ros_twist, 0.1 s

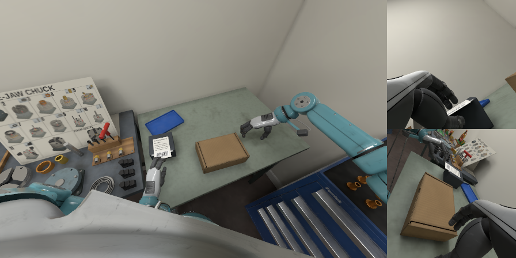R 516 -165 130, 0 -2 -100, -1 100 -2, 63, tips 15 8 125, 21 86 125, 4 86 125. L 303 197 83, 81 8 -59, -55 -29 -79, 24, tips 15 -27 124, 21 -66 125, 4 -66 126. Base. Head 14 52. Camera 121 18 616, 60 15 -79, 24 -97 0

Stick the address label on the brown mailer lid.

right_twist: {linear: {x: 0.000, y: 0.000, z: 0.000}, angular: {x: 0.00, y: 0.00, z: 0.00}}
right_gripper: {position: 0.064}
right_thumb: {thumb_x: 0.000, thumb_y: 0.000, thumb_z: 0.000}
right_index: {index_x: 0.000, index_y: 0.000, index_z: 0.000}
right_middle: {middle_x: 0.000, middle_y: 0.000, middle_z: 0.000}
left_twist: {linear: {x: 0.051, y: 0.023, z: -0.005}, angular: {x: 0.00, y: 0.00, z: 0.00}}
left_gripper: {position: 0.024}
left_thumb: {thumb_x: 0.000, thumb_y: 0.000, thumb_z: 0.000}
left_index: {index_x: 0.000, index_y: 0.000, index_z: 0.000}
left_middle: {middle_x: 0.000, middle_y: 0.000, middle_z: 0.000}
cmd_vel: {linear: {x: 0.000, y: 0.000}, angular: {z: 0.00}}
head: {pan: 0.00, tilt: 0.00}
